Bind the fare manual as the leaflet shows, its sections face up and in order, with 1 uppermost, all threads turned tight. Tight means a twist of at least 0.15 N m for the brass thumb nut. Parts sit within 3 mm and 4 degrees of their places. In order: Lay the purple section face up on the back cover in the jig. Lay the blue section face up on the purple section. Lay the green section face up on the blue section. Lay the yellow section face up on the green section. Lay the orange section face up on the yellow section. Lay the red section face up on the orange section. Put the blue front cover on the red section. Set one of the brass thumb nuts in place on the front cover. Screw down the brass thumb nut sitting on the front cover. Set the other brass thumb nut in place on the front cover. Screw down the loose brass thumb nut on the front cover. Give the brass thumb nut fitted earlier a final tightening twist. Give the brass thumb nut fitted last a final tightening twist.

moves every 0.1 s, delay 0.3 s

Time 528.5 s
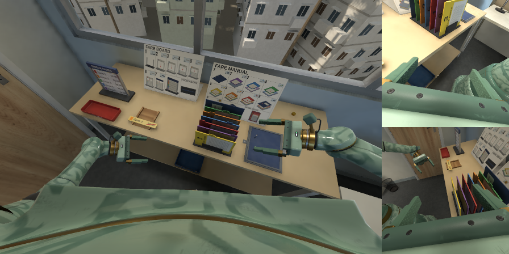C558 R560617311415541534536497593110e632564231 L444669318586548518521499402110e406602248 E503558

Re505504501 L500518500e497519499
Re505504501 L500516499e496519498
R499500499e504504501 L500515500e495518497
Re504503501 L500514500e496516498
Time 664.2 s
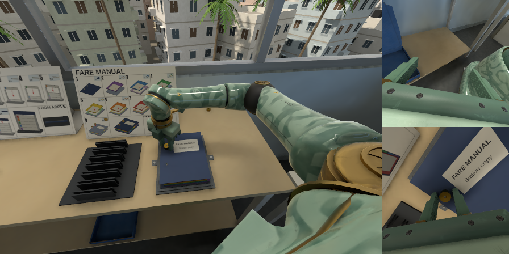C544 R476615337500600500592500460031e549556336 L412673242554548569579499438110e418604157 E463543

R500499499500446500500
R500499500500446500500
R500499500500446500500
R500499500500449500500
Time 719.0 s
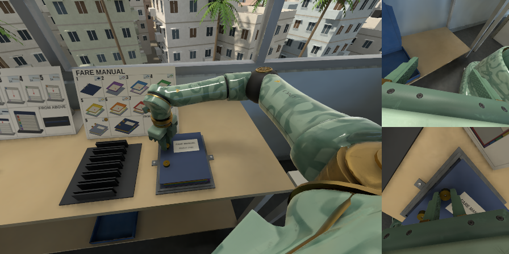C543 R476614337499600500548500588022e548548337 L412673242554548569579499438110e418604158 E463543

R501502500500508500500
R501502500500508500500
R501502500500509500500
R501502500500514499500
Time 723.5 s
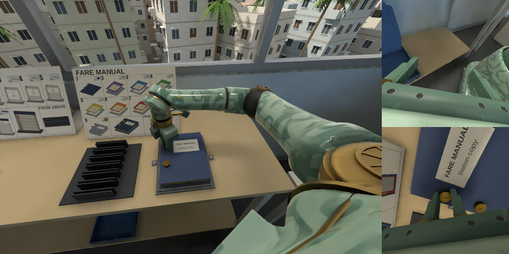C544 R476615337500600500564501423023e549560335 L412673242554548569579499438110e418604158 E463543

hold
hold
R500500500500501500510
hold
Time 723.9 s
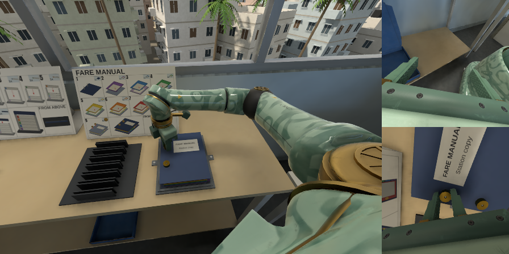C544 R476615337500600500557500418023e549561335 L412673242554548569579499438110e418604158 E463543

R500498500500497500500
R500493499500482500500
R501489498501465500500
R501487493501454500500
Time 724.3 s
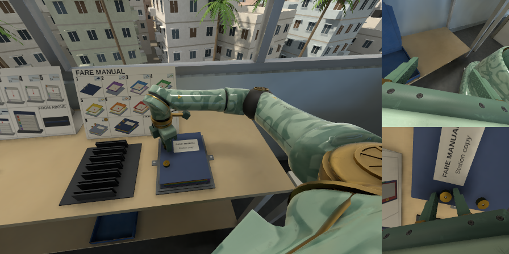C544 R476615337500600500555500417033e549561335 L412673242554548569579499438110e418604158 E463543

R501488487500449500500
R501493481500445500500
R502498476500443500500
R502500475500442500500
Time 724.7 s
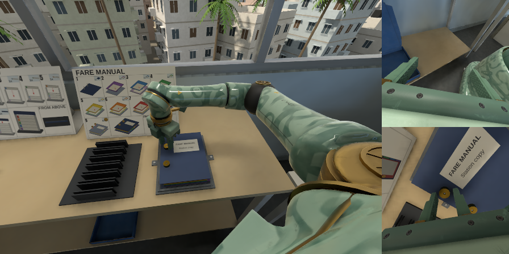C544 R476611336500600501587500451033e549556336 L412673242554548569579499438110e418604158 E463543

R502500475500442499500
R502500475500444499500
R501501477500448500500
R501503484500452500500
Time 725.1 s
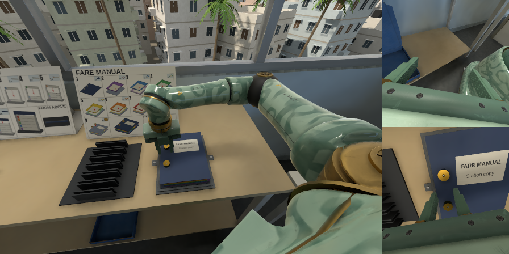C544 R477610327500600501594500533033e549551337 L412673242554548569579499438110e418604158 E463543

R501504492500460500500
R500502497500476500500
R500501499500491500500
hold
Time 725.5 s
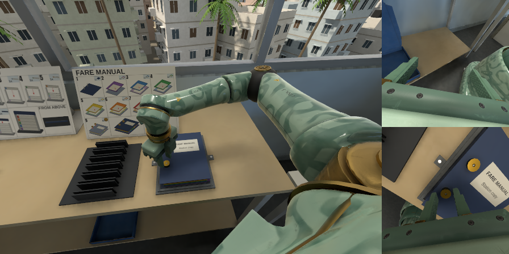C544 R477610318500600501549499587033e547547337 L412673242554548569579499438110e418604158 E463543

hold
hold
R503503501500500500500
R505506502500500500497
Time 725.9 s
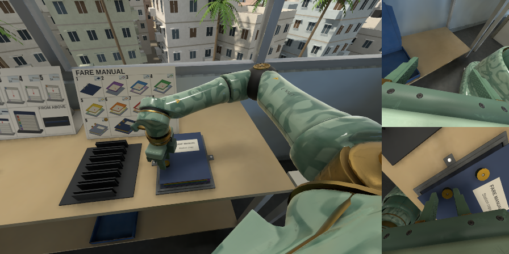C544 R477612317500600501520499598033e546546337 L412673242554548569579499438110e418604158 E463543

R504508502
R501507500500500500484
R500504500
R500504500
hold
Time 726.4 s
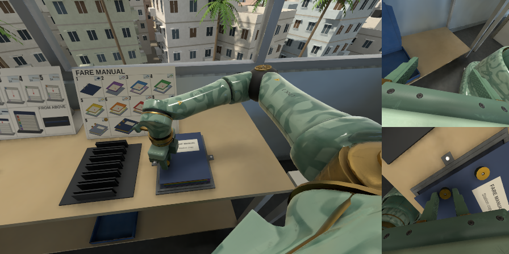C544 R479614317500600500520500598030e547547337 L412673242554548569579499438110e418604158 E463543

hold
R500504500500503500500
R500504500500507500500
R500504500500514500500
R500500500500497500500
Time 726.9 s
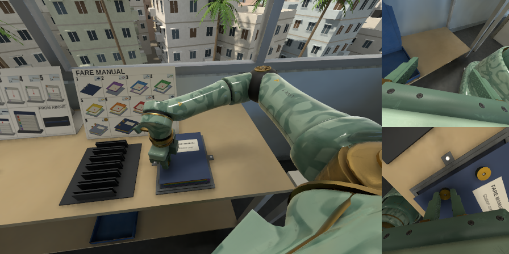C543 R479614317500600501519499598022e547547337 L412673242554548569579499438110e418604158 E463543

hold
hold
hold
hold
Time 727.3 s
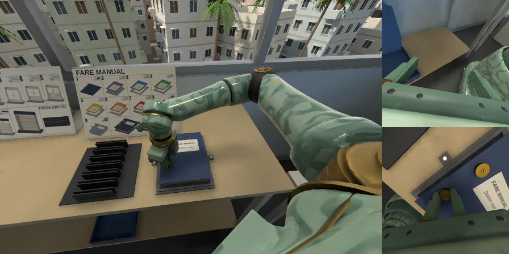C544 R479614317500600501524499597022e548548337 L412673242554548569579499438110e418604158 E463543

R500499500500506500500
R500499500500513500500
R500499500500518500500
R501499500500521500500
R501499500500517500500
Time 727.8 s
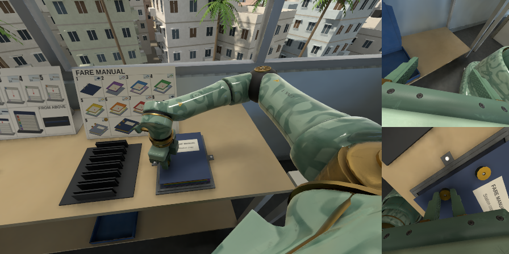C544 R479614317500600501521500598022e548548337 L412673242554548569579499438110e418604158 E463543

R500499501500510500500
R500499501500507500500
R500499501501507500500
R500499501501507500500
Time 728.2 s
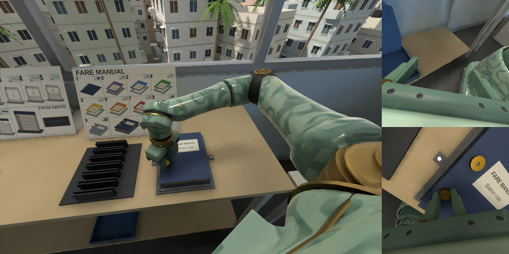C544 R479614317500600500547500588023e548549337 L412673242554548569579499438110e418604158 E463543

R500500501500506500500
hold
hold
R501500501500504500500
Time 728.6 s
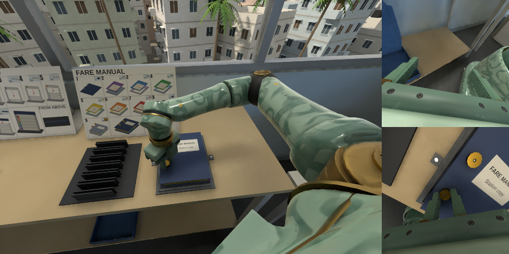C544 R479614317500600501556499583023e548550337 L412673242554548569579499438110e418604158 E463543

R501500501500507500500
R501500501501513500500
R501500501501518500500
R501500501500520500500
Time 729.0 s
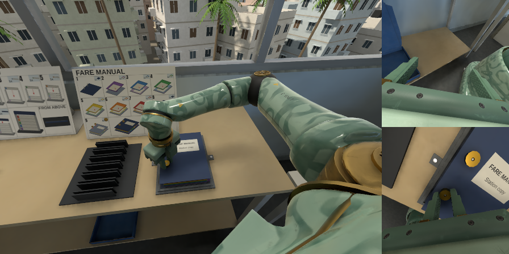C544 R479614317500600500560500580023e548551337 L412673242554548569579499438110e418604158 E463543

R501500501500520500500
R501500501500521500500
R500500500500499500500
hold
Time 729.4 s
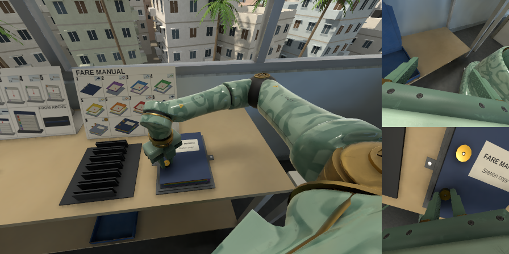C544 R479614317500600500575500566022e548552337 L412673242554548569579499438110e418604158 E463543

hold
hold
hold
R501500500500506500500
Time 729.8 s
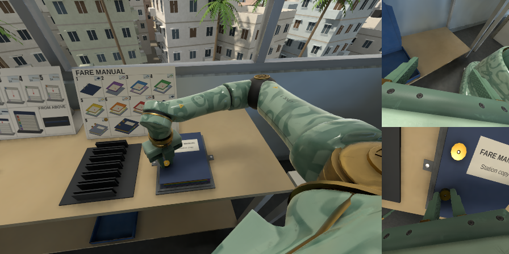C544 R478614317500600500581500558022e548553336 L412673242554548569579499438110e418604158 E463543

R501500500500512500500
R501500500500518500500
R501500500500521500500
R501500500500517500500
R501500500500511500500
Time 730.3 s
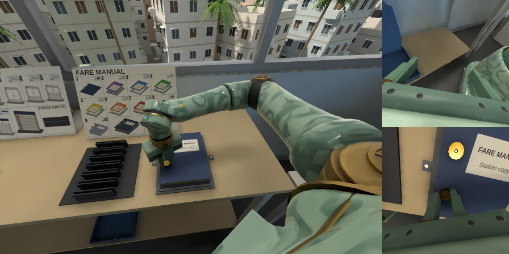C544 R479614317500600500586500552022e548553336 L412673242554548569579499438110e418604158 E463543

R501500500500507500500
R501500500500507500500
R501500501500507500500
R501500500500506500500
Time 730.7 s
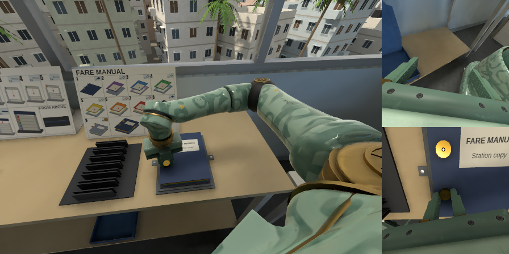C544 R479614317500600500595500530023e549555336 L412673242554548569579499438110e418604158 E463543

R501500500500504499500
hold
hold
R501500500500500500510
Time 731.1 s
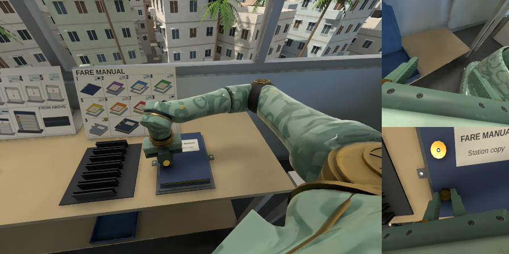C544 R479614317499600500598501522023e549556336 L412673242554548569579499438110e418604158 E463543

hold
hold
R500499500
R500492500
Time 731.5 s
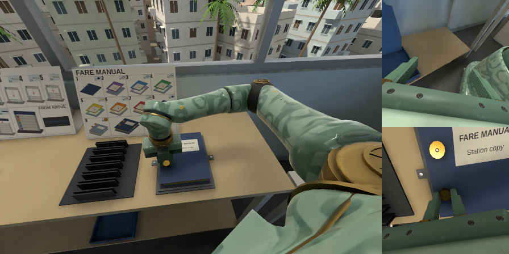C544 R479614317500600500598500520031e549556336 L412673242554548569579499438110e418604158 E463543

R501479501501499501500
R503468506503495502504
R506462513505490504500
R509466520508483507507
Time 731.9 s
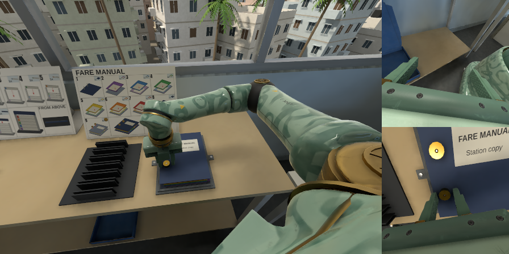C544 R479613317500600500598500520033e549555336 L412673242554548569579499438110e418604158 E463543

R512475528512477510500
R513482533514474512508
R514484534514473512500
R514483533515472512507
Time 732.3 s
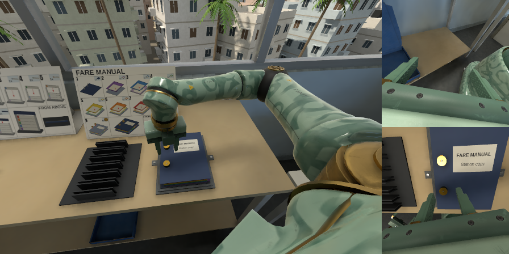C544 R481599323492599507593505535044e556546337 L412673242554548569579499438110e418604158 E463543

R514483532515472512500
R514483532515473512500
R514483531514473512500
R512484527513475511500
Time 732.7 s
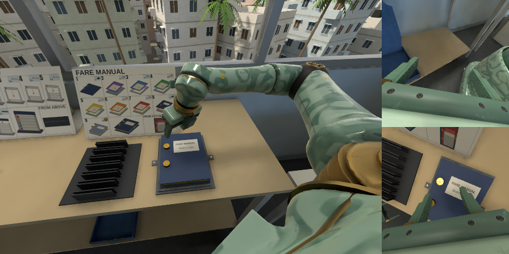C544 R487591337468593520569509572059e576544333 L412673242554548569579499438110e418604158 E463543

R509488521510481509500
R506492513506489506500
R503497505503495502500
hold
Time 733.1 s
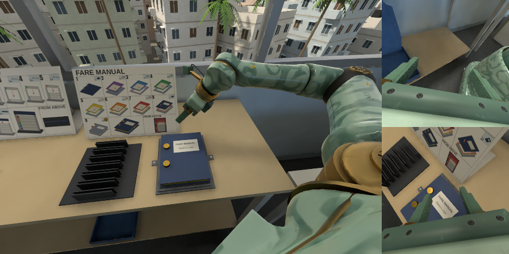C544 R492584350444581520534500594059e593543324 L412673242554548569579499438110e418604158 E463543

hold
hold
hold
hold
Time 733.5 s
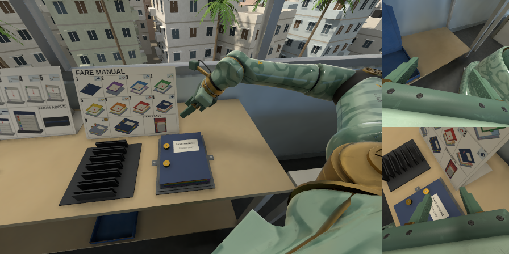C544 R494582354438577518524496597059e597543322 L412673242554548569579499438110e418604158 E463543

hold
hold
hold
hold
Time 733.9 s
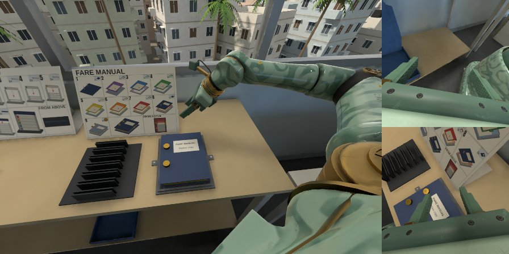C544 R494582354438577518524496597059e597543322 L412673242554548569579499438110e418604158 E463543

hold
hold
hold
hold
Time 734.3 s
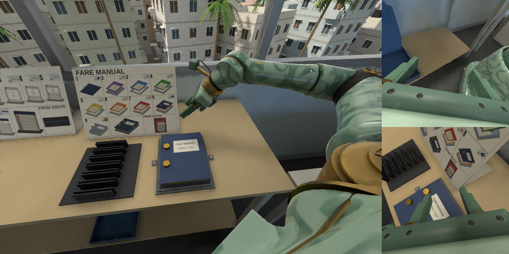C544 R494582354438577518524496597059e597543322 L412673242554548569579499438110e418604158 E463543

done
